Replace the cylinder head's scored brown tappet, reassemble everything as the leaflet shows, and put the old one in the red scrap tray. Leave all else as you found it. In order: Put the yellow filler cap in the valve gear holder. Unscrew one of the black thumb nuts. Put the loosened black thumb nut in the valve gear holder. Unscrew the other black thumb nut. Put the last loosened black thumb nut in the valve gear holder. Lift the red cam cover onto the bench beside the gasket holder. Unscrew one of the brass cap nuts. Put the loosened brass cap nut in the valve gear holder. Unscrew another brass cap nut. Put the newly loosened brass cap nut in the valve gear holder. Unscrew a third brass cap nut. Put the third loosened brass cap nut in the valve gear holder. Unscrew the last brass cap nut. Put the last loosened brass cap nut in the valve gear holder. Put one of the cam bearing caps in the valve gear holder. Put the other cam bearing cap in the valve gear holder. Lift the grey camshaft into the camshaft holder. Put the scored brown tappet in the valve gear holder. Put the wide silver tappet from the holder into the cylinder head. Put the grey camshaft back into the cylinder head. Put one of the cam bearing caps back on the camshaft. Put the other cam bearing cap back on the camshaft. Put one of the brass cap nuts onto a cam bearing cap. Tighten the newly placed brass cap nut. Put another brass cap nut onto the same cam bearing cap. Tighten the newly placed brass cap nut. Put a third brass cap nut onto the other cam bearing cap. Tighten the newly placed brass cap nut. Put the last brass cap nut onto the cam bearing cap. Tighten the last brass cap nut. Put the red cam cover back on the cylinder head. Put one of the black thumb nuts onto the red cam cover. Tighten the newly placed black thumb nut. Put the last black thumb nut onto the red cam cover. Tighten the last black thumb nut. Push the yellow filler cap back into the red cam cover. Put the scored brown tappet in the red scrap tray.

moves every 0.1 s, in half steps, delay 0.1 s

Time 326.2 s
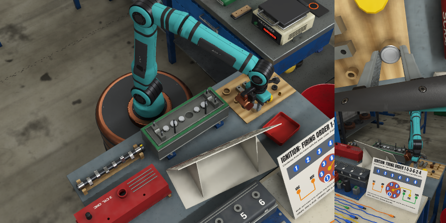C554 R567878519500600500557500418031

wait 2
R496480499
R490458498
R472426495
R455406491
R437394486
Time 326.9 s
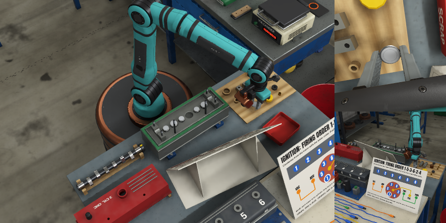C554 R566872519500600500557500418031

R427396483
R420400481
R414404480
R410410479
R407414480
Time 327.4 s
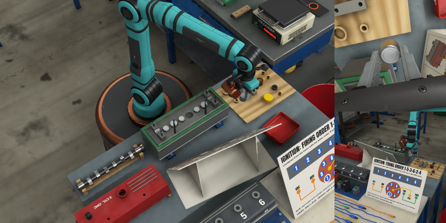C554 R550850515500600500557500418031

R403418479
R399422477
R396428474
R392438474
R387450473
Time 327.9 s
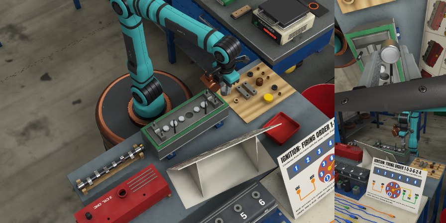C554 R525830509500600500557500418031

R383466472
R386492472
R393522475
R412558480
R433586485
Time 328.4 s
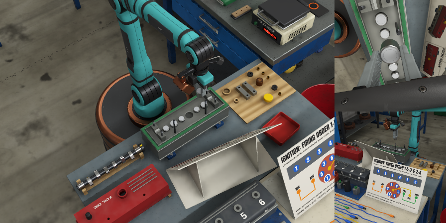C554 R503826503501600500557500418031

R456608489
R475612495
R488596499
R494570501
R499538502
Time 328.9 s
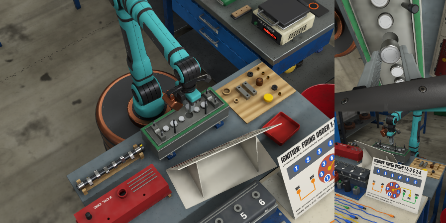C554 R493849501500600500557500418031

hold
hold
R499498502
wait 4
R501498503
hold
hold
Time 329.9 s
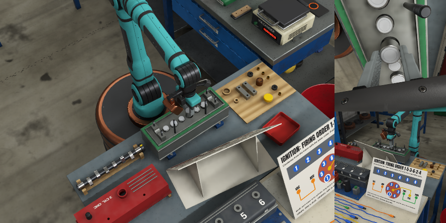C554 R493854501500600500557500418031

hold
R499498502
R499502502
R499506502
R499508502
R499510502
R499510502
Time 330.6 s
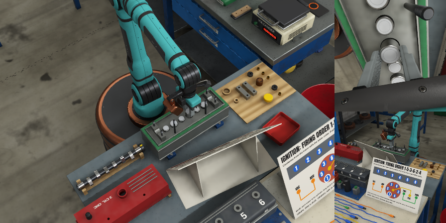C554 R493855501500600500557500418031

R499510502
R499508502
R499508502
R499510502
R499510502
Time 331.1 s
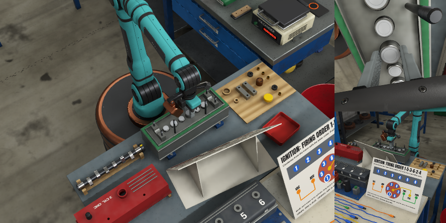C554 R493858501500600500557500418031

R499510502
R499508502
hold
R499502502
hold
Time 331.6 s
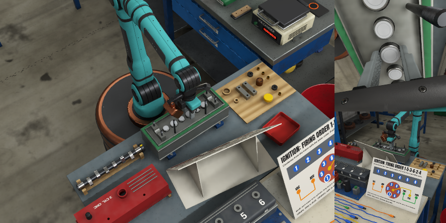C554 R493860501500600500557500418031

hold
R499498502
hold
hold
hold
R499498502500500500514
R499498502500500500511
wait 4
R499480502
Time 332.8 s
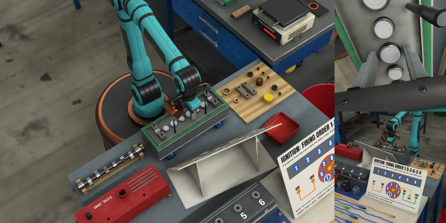C554 R493860501500600500557500418042

R499456502
R490422498
R476396488
R454390475
R433400463
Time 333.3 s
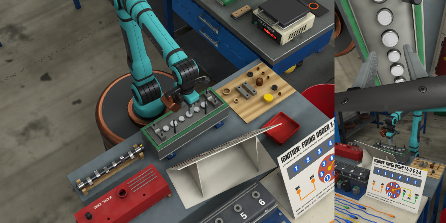C554 R490845499500600500557500418042

R412424451
R399446442500502500492
R391470436
R384486435
R383502434
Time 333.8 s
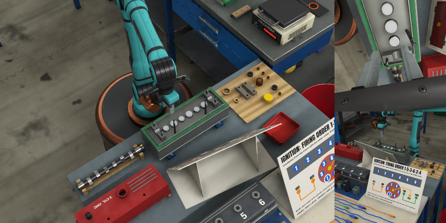C554 R467832486501600500556500417034

R382514435
R384522436
R386530437
R387538438
R390544437
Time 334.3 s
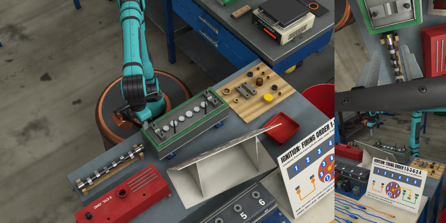C554 R441837471501600500556500417034

R392550439
R395554441
R397562445499502502500
R402570445
R412580452
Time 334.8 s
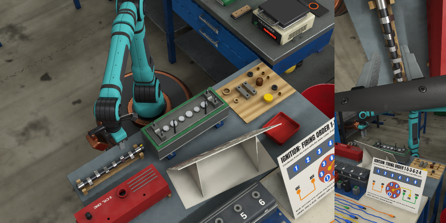C554 R420848458501600500556500417034

R426586460
R453580476
R478564490
R494538498
hold
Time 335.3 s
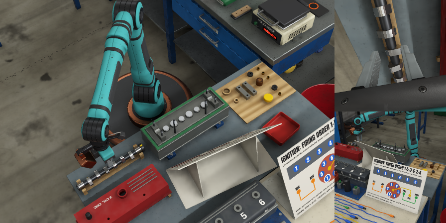C554 R408866451501600500556500417034

hold
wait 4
R502496504
hold
hold
hold
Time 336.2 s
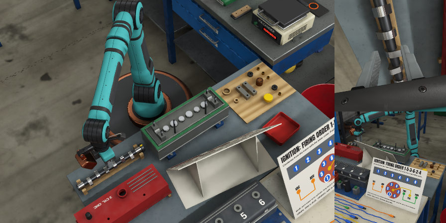C554 R408866451500600500556500417034

R501510503
R501524503500498500500
R501538503
R501544503
R501544503
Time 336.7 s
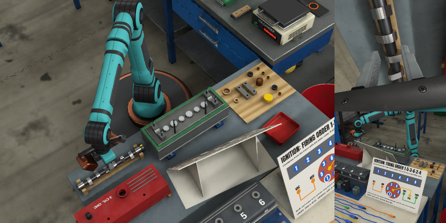C554 R408872451500600500556500417034

R501542503
R501532503
R499518502
R501506503
hold
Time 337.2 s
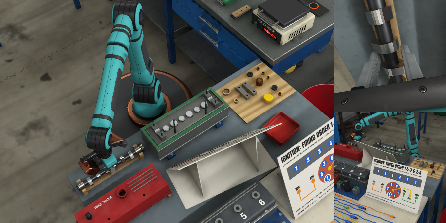C554 R408879451500600500556500417034

hold
R499498502500500500466
hold
hold
R501498503
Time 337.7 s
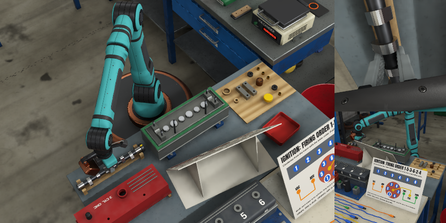C554 R408880451500600500556500417021

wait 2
R501480503
R501460503
R501430503
R502408504
R505380506
R515366510
